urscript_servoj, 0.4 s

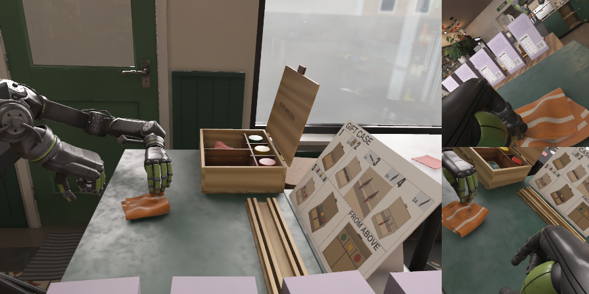R joints 135 74 -117 127 100 -59 31, 392 -218 984, -8 17 -98, 91 42 0, 19, tips 15 23 124, 15 71 126, 6 44 74, -10 41 66, -22 39 59. L joints 52 40 -55 91 115 -49 -56, 499 44 843, 7 -52 -85, -17 83 -53, 0, tips 11 -42 125, 20 -45 124, 4 -51 127, -13 -48 121, -28 -49 109. Torso joints 310. Base. Camera 614 -832 1347, 9 92 -38, 100 -8 4
servoj([2.3525, 1.2960, -2.0409, 2.2125, 1.7478, -1.0332, 0.5474]) # right
rq_move(204) # right
set_thumb([0.015, 0.023, 0.124]) # right
set_index([0.015, 0.071, 0.126]) # right
set_middle([0.006, 0.044, 0.074]) # right
set_ring([-0.010, 0.041, 0.066]) # right
set_little([-0.022, 0.039, 0.059]) # right
servoj([0.9149, 0.6981, -0.9624, 1.5881, 2.0038, -0.8551, -0.9758]) # left
rq_move(255) # left
set_thumb([0.011, -0.042, 0.125]) # left
set_index([0.020, -0.045, 0.124]) # left
set_middle([0.004, -0.051, 0.127]) # left
set_ring([-0.013, -0.048, 0.121]) # left
set_little([-0.028, -0.049, 0.109]) # left
set_torso([0.310])
set_base([0.000, 0.000, 0.0000])

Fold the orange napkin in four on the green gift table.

rq_move(203) # right
set_thumb([0.015, 0.022, 0.124]) # right
set_index([0.015, 0.070, 0.126]) # right
set_ring([-0.010, 0.040, 0.066]) # right
set_little([-0.021, 0.039, 0.059]) # right
servoj([0.9087, 0.6964, -0.9626, 1.5881, 1.9879, -0.8465, -0.9964]) # left
set_thumb([0.017, -0.062, 0.117]) # left
set_index([0.019, -0.039, 0.121]) # left
set_middle([0.005, -0.042, 0.123]) # left
set_ring([-0.013, -0.047, 0.121]) # left
set_base([0.000, 0.000, -0.0002])
